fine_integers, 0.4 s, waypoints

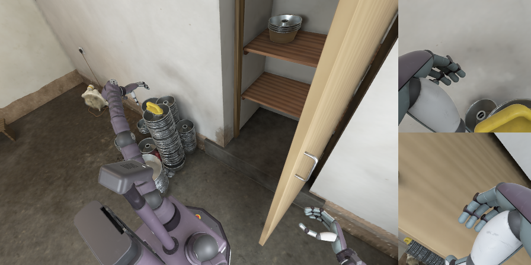R 368 -469 835, -8 99 -13, 100 8 1, 54, tips 15 8 139, 21 77 141, 4 77 141, -13 77 136, -28 80 121. L 495 730 839, 44 -6 -90, -90 -8 -44, 114, tips 15 24 137, 21 -109 141, 4 -109 140, -13 -110 136, -28 -111 118. Camera -75 -432 1710, 45 51 -73, 65 -75 -11
36788,-46884,83543,-12333,-13509,-10916,5396,1508,780,13904,2131,7683,14108,395,7667,14100,-1284,7726,13593,-2768,7975,12069,49460,73026,83854,-20606,19277,-5369,11420,1505,2440,13740,2104,-10927,14062,399,-10934,14050,-1254,-11001,13594,-2805,-11109,11814

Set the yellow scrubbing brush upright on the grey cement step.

36731,-46845,82987,-12338,-13518,-10914,5499,1520,768,13903,2126,7678,14111,391,7731,14129,-1286,7737,13593,-2784,7981,12036,49468,73027,83324,-20599,19282,-5380,11420,1503,2438,13741,2106,-10927,14062,399,-10931,14050,-1255,-10999,13595,-2805,-11108,11814
